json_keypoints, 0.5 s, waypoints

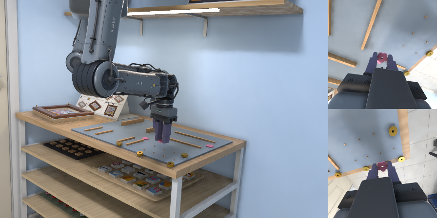R 244 -41 85, 0 0 -100, 50 -87 0, 30. L 276 170 86, 0 0 -100, -60 -80 0, 30. Base. Camera -36 -1098 402, 25 95 -18, 97 -24 6
{"right": {"points": [244.6, -40.4, 205.4, 231.9, -19.1, 85.4, 256.6, -62.3, 85.4]}, "left": {"points": [276.8, 169.6, 205.7, 261.3, 150.2, 85.7, 291.2, 189.9, 85.7]}, "base": [0.0, 0.0, 0.000]}

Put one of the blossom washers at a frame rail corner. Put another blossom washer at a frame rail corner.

{"right": {"points": [244.6, -40.4, 205.4, 239.3, -32.0, 85.4, 249.2, -49.4, 85.4]}, "left": {"points": [276.8, 169.6, 205.8, 270.1, 161.8, 85.8, 282.4, 178.1, 85.8]}, "base": [1.1, 15.8, 0.038]}
